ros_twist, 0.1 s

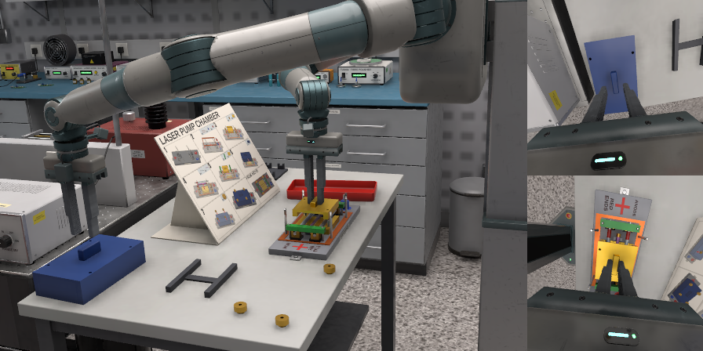R 337 71 89, 1 0 -100, 100 0 1, 13. L 742 451 119, 0 -1 -100, -100 6 0, 38. Base. Camera -133 1546 633, 36 -88 -29, -93 -36 -5

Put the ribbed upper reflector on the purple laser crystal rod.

right_twist: {linear: {x: 0.003, y: -0.006, z: 0.000}, angular: {x: -0.01, y: 0.01, z: -0.04}}
right_gripper: {position: 0.007}
left_twist: {linear: {x: -0.002, y: -0.006, z: 0.005}, angular: {x: 0.00, y: 0.00, z: 0.00}}
left_gripper: {position: 0.038}
cmd_vel: {linear: {x: 0.000, y: 0.000}, angular: {z: 0.00}}
